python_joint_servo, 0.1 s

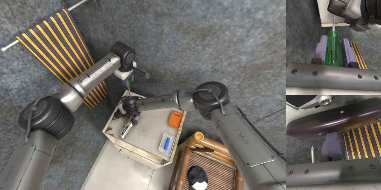R joints 72 10 -115 76 37 -42 74, 591 30 53, 52 25 -82, -43 90 0, 0. L joints 75 3 -79 54 71 -89 93, 636 -7 212, 0 0 -100, -69 73 0, 28. Torso joints 534. Base. Head -10 60. Camera 226 -12 767, 49 -9 -87, -17 -98 0
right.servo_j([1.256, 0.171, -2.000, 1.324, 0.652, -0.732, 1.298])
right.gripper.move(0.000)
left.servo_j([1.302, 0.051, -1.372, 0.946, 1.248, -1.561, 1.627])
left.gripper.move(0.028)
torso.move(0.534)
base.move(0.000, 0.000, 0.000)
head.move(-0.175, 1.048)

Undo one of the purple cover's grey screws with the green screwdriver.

right.servo_j([1.251, 0.170, -2.002, 1.320, 0.650, -0.729, 1.299])
left.servo_j([1.308, 0.096, -1.384, 0.983, 1.275, -1.555, 1.153])
left.gripper.move(0.000)
